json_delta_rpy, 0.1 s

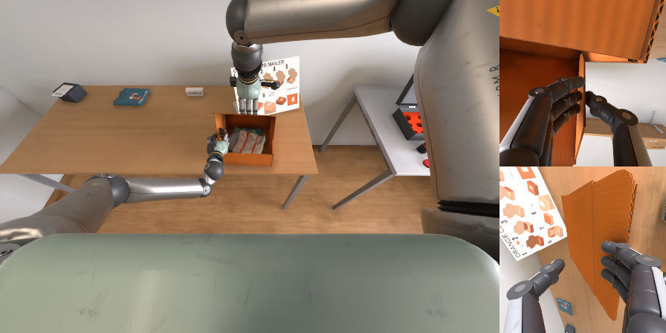R 649 1 1194, 40 -3 -92, -92 5 -40, 52, tips 0 -36 145, 23 34 147, 0 34 146, -23 34 147. L 658 149 994, 98 3 -22, -5 100 -7, 0, tips 0 9 144, 23 -7 145, 0 -8 146, -23 -8 146. Base. Head 0 60. Camera 122 1 1621, 49 0 -87, 0 -100 0

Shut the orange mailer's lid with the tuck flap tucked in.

{"right": {"position": {"x": 4.3, "y": -0.3, "z": -2.6}, "rotation": {"roll": 0.0, "pitch": 0.1, "yaw": 0.5}, "grip": 0.42}}
